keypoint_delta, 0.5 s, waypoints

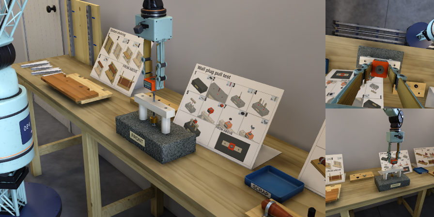R -30 506 1452, 0 100 0, -61 0 80, 57. Base. Camera 766, 0 39 92, 100 -1 0

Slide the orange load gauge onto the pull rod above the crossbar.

R500547500494500508506500492 B500500500
